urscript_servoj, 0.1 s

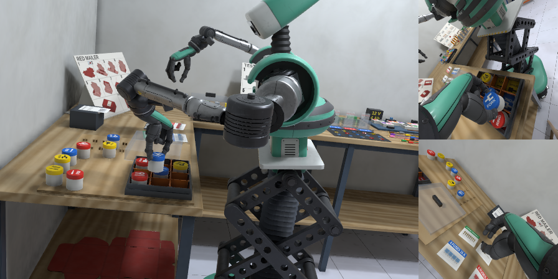R joints 83 101 -57 125 101 -65 2, 416 -341 1045, 1 0 -100, 91 41 1, 16, tips 15 31 124, 24 62 125, 6 62 125, -10 40 66, -22 39 59. L joints 74 77 -66 114 121 -88 -85, 362 250 923, 2 0 -100, 50 86 1, 25, tips 15 -19 125, 15 -73 125, 7 -45 63, -10 -42 57, -22 -41 51. Torso joints 221. Camera 169 1317 1298, 5 -96 -28, -99 -9 13
servoj([1.4525, 1.7679, -0.9997, 2.1846, 1.7693, -1.1310, 0.0314]) # right
rq_move(212) # right
set_thumb([0.015, 0.031, 0.124]) # right
set_index([0.024, 0.062, 0.125]) # right
set_middle([0.006, 0.062, 0.125]) # right
set_ring([-0.010, 0.040, 0.066]) # right
set_little([-0.022, 0.039, 0.059]) # right
servoj([1.2906, 1.3497, -1.1511, 1.9931, 2.1192, -1.5272, -1.4878]) # left
rq_move(188) # left
set_thumb([0.015, -0.019, 0.125]) # left
set_index([0.015, -0.073, 0.125]) # left
set_middle([0.007, -0.045, 0.063]) # left
set_ring([-0.010, -0.042, 0.057]) # left
set_little([-0.022, -0.041, 0.051]) # left
set_torso([0.221])

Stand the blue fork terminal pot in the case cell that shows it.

servoj([1.4523, 1.7671, -0.9995, 2.1845, 1.7678, -1.1311, 0.0320]) # right
set_thumb([0.015, 0.032, 0.124]) # right
set_middle([0.006, 0.061, 0.125]) # right
set_little([-0.021, 0.039, 0.059]) # right
servoj([1.2643, 1.3914, -1.1561, 2.0363, 2.1258, -1.5007, -1.5001]) # left
rq_move(229) # left
set_thumb([0.016, -0.030, 0.123]) # left
set_index([0.016, -0.062, 0.123]) # left
set_little([-0.022, -0.042, 0.051]) # left
